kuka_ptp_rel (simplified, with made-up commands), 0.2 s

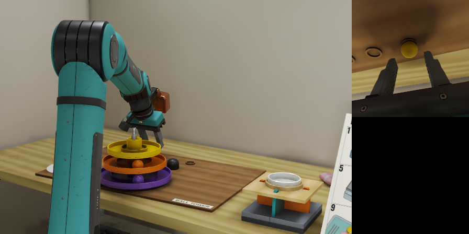R joints -46 12 99 -15 44 32, 640 545 60, 42 18 -89, -39 92 1, 44. Camera -343 -861 507, 59 78 -21, 80 -61 1

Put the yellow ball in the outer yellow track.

PTP_REL {A1 0.16, A2 0.79, A3 0.36, A4 -0.24, A5 -1.16, A6 0.24}
